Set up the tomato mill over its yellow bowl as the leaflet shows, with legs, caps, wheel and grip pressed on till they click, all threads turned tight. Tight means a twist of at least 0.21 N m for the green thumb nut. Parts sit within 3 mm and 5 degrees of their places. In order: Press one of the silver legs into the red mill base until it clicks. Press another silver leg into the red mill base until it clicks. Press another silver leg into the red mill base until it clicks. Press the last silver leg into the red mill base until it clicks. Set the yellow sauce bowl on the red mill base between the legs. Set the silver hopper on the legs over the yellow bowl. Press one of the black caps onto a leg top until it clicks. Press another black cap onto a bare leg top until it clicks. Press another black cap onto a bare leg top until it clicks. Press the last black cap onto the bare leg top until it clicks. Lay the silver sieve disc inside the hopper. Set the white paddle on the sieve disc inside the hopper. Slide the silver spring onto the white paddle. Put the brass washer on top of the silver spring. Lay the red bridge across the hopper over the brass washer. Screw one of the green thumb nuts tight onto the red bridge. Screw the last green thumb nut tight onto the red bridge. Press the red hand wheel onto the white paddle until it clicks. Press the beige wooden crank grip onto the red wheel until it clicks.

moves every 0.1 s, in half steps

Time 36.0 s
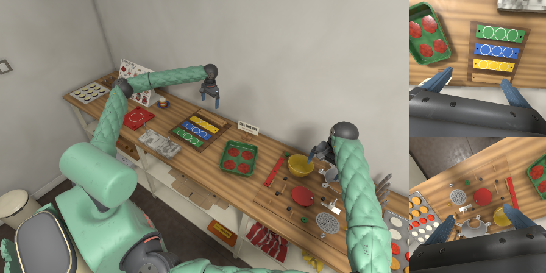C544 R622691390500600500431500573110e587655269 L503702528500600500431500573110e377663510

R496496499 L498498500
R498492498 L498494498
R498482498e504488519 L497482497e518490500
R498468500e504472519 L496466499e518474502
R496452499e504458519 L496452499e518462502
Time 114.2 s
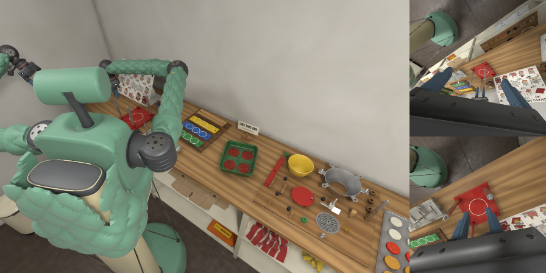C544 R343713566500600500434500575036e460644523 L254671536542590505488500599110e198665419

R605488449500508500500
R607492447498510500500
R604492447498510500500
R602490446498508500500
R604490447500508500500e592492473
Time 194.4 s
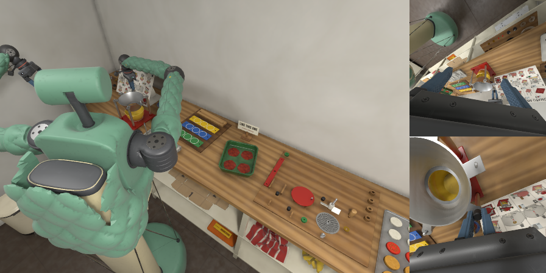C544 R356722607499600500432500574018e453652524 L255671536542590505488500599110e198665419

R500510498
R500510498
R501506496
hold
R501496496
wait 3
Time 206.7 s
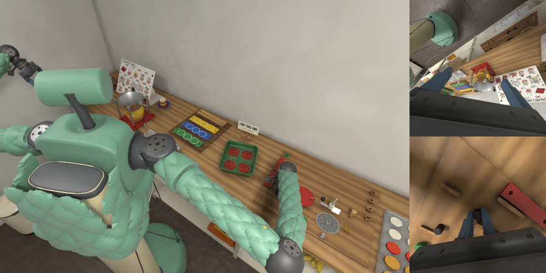C544 R596771409500600500478500598018e553674299 L255671536542590505488500599110e198665420

R500486498
R498468500e495500495
R492444507e493498492
R482430517e497492495
R455436537500496500500e510488510
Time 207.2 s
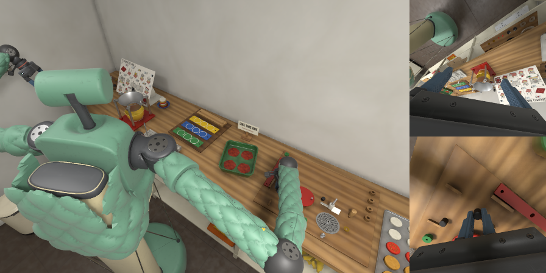C544 R594760411500600500478500598018e552673297 L255670536542591505488500599110e198665420

R432452559500494500500e523492525
R421464571500494500500e533496538
R421470573500496502500e537502545
R419472573500496502500e540500550
R416470574500494500500e545498559
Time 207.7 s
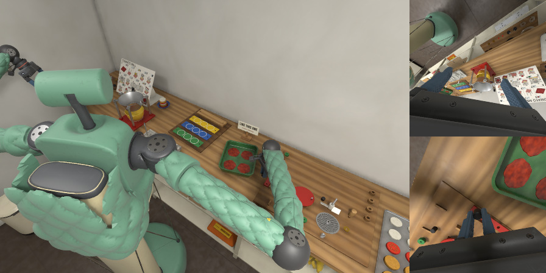C544 R574750429500600500473500596018e560672307 L255671536542591505488500599110e198665420

R419470571502494500500e544498563
R417472570502494502500e546500571
R415470572500494502500e550498580
R415470574500494500500e552492589
R417472570500494500500e551486595
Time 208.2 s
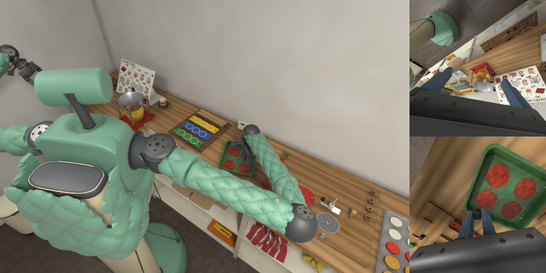C544 R552743449500600500468500595018e572671326 L255671536542590505488500599110e198665420

R416472568e548488598
R412472567502496502500
R412474565502494500500
R412478565500494500500
R412480565500494500500
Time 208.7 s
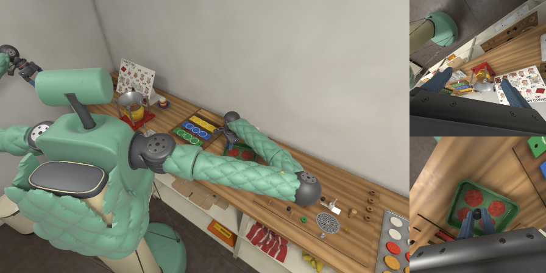C544 R528736468501600500464500593018e584666356 L255671536542591505488500599110e198665420

R413482563500494502500
R408480564502494502500
R409480562502494500500
R407480562500494500500e502470650
R407480560500494502500e492466652
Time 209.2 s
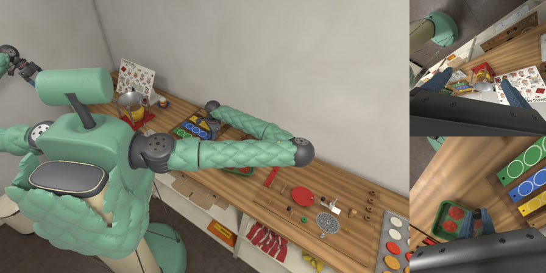C544 R504732485501600500459501591018e588660393 L255671536542591505488500599110e198665420

R407480560e484468648
R407480560502496500500e477470646
R410480558502494500500e467472642
R406480557502494500500e457472644
R406482555500494502500e452476635
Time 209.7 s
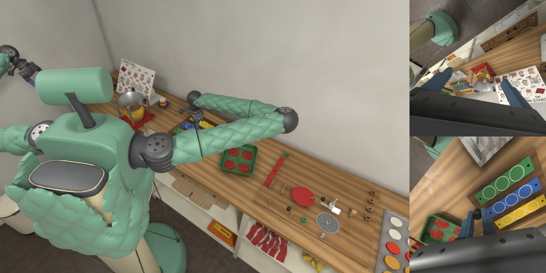C544 R481728500501600500455500589018e581651431 L254671536542590505488500599110e198666419

R408480556500494502500e445476629
R406480555500494500500e437480630
R407480553502494500500e433484621
R403480553e428482615
R403480551502496502500e423482608
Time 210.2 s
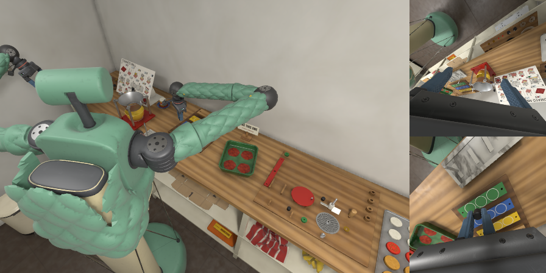C544 R453722517500600500450500587018e565645463 L254671536542590505488500599110e198665419

R403480553502494500500e416484607
R403480553500494500500e413488602
R401480550500494500500e412494596
R401478550502494502500e407492588
R402480548502494502500e409492581
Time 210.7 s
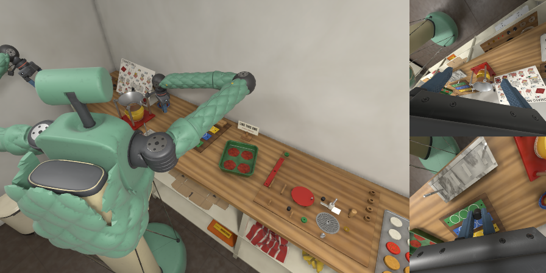C544 R426718532500600500446501584018e543641488 L254671536542590505488500599110e198665419

R402480546502494500500e406494576
R402478544502494500500e403496571
R398478546500496500500e395496569
R398480546500496500500e396498564
R400480544502494500500e396500557
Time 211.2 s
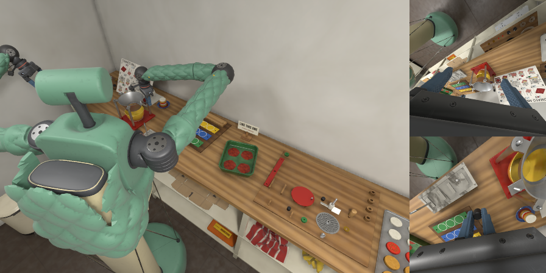C544 R401713544501600499442501582018e517639505 L254671536542590505488500599110e198666419

R402480544502492502500e395502551
R399484544
R399490542502496500500
R395496539502496500500
R396502537502494500500
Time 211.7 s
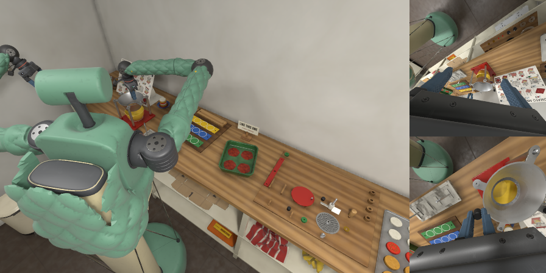C544 R371710557500600500438501578018e491639517 L254671536542590505488500599110e198666419

R396504537502494500500
R396506537502494500500e376518526
R396506537502494502500e373518522
R400506536502496502500
R411508532502496500500
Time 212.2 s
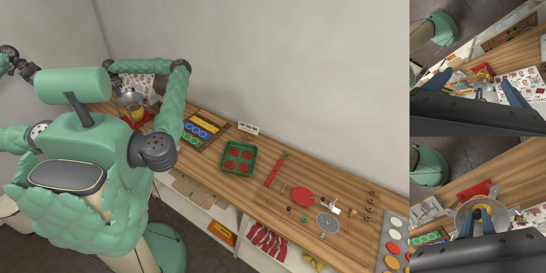C544 R343712568500600499434500575018e461642522 L254671536542590505488500599110e198665419

R427512525502496500500
R453516517502496500500
R480516508
R496510501
hold
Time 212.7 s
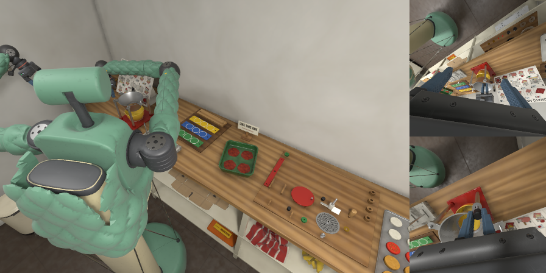C544 R331717572500600500432500573018e448646523 L254671536542590505488500599110e198665419

hold
R500496498
hold
R502502498
R503506497
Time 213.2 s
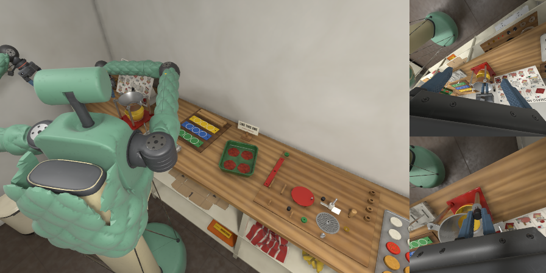C544 R331717572500600500432500573018e448646523 L254671536542590505488500599110e198665419

R505508497
R504506499
R502508498
R501508496
R501508496
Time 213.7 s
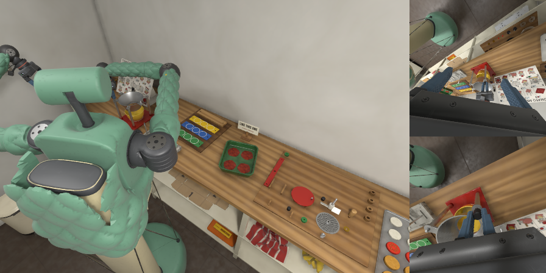C544 R331720572500600500432500573018e448648523 L254671536542590505488500599110e198665419

R502504498
R502502498
R503502497
R503506497
R503510497
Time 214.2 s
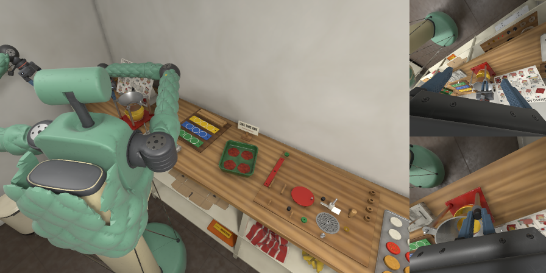C544 R331722572500600500432500573018e448649523 L254671536542590505488500599110e198665419

R500514498
R500492498
hold
hold
hold
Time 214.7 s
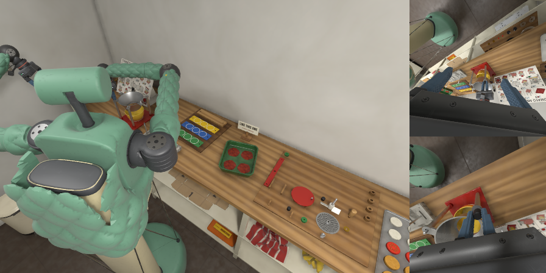C544 R331722572500600500432500573018e448649523 L254671536542590505488500599110e198665419

hold
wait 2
R500500498
R500504498
R500506498
hold
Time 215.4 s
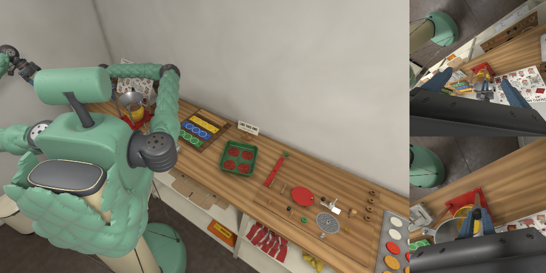C544 R331723572500600500432500573018e448649523 L254671536542590505488500599110e198665419

R501502496
hold
R500500498
R500500498
R500502498
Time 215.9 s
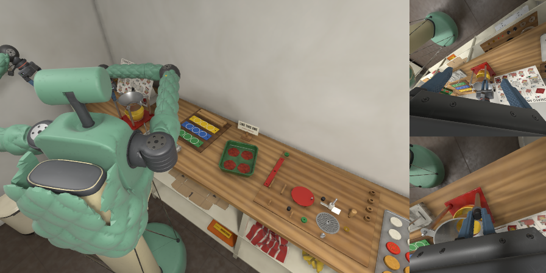C544 R331723572500600500432500573018e448650524 L254671536542590505488500599110e198665419

hold
hold
R501500496
R501502496
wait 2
R500504498
hold
R503502497
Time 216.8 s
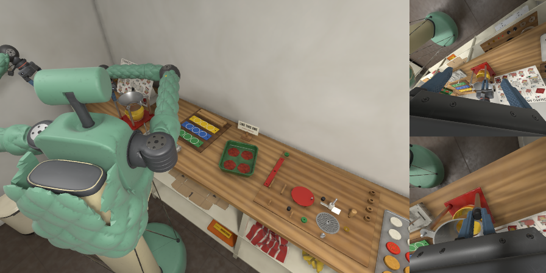C544 R331724572500600500432500573018e448650524 L254671536542590505488500599110e198665419

hold
R501504496
hold
R499504496
R499502496
R498502498
hold
R500504500
hold
